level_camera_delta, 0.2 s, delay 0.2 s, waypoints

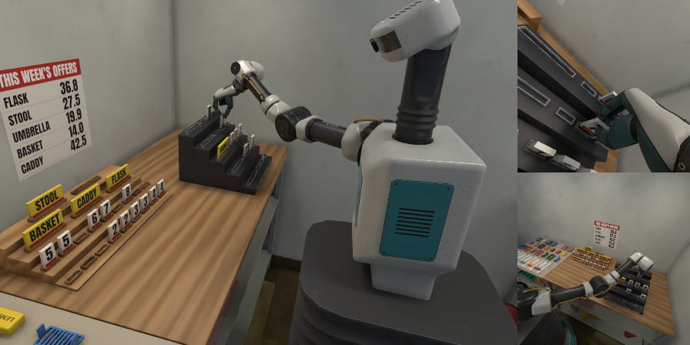R -114 403 1314, -2 98 19, -97 -7 23, 4, tips 15 36 124, 24 55 125, 6 55 125, -10 42 56, -22 42 51. Base. Camera 619, 4 44 89, 100 -9 0

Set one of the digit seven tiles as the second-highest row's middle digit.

R500512500500499498496t501510497i499495498m499495498r500500500l501499501 B500501500
